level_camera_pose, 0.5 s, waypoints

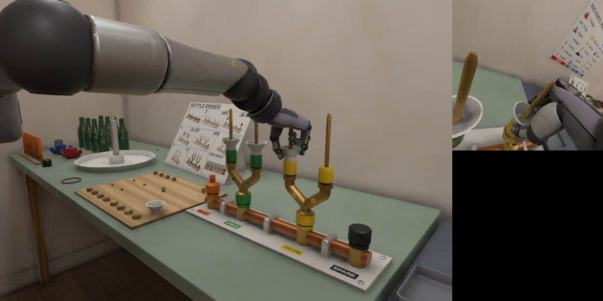R 134 131 610, 12 93 34, 98 -16 10, 20, tips 12 16 104, 13 59 105, 6 38 53, -8 37 47. Base. Camera 318, 0 20 98, 100 1 0
R533533402512593534598484510020t500500500i500500500m500500500r500500500 B500500500

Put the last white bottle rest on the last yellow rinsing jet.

R533533402512593534598484510038t500488500i500515500m500498507r500498506
